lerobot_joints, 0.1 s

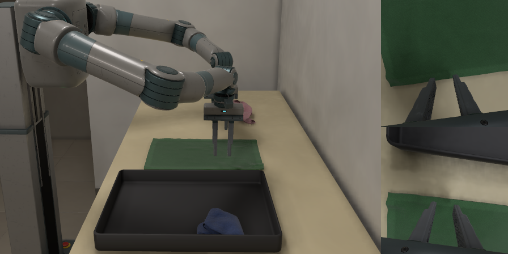R joints 72 30 -87 94 -105 85 -25, 615 -138 67, -1 0 -100, -100 1 1, 36. L joints 77 29 -95 94 78 -80 -24, 615 134 66, -1 0 -100, -100 1 1, 36. Torso joints 766. Base. Camera 555 -1579 653, -3 94 -33, 100 3 -1
{"right_j1.pos": 72.3, "right_j2.pos": 30.2, "right_j3.pos": -87.0, "right_j4.pos": 94.3, "right_j5.pos": -105.3, "right_j6.pos": 85.2, "right_j7.pos": -25.2, "right_grip.pos": 28, "left_j1.pos": 77.4, "left_j2.pos": 29.4, "left_j3.pos": -94.9, "left_j4.pos": 93.8, "left_j5.pos": 78.4, "left_j6.pos": -80.1, "left_j7.pos": -24.4, "left_grip.pos": 28, "t1.pos": 766.0, "forward.pos": 0.0, "left.pos": 0.0, "turn_left.pos": 0.0}

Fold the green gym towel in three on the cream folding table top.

{"right_j1.pos": 69.6, "right_j2.pos": 28.2, "right_j3.pos": -88.2, "right_j4.pos": 89.4, "right_j5.pos": -108.1, "right_j6.pos": 81.6, "right_j7.pos": -27.4, "right_grip.pos": 28, "left_j1.pos": 75.1, "left_j2.pos": 27.8, "left_j3.pos": -96.9, "left_j4.pos": 89.3, "left_j5.pos": 76.4, "left_j6.pos": -76.3, "left_j7.pos": -26.4, "left_grip.pos": 28, "t1.pos": 766.1, "forward.pos": 0.0, "left.pos": -0.1, "turn_left.pos": 0.0}
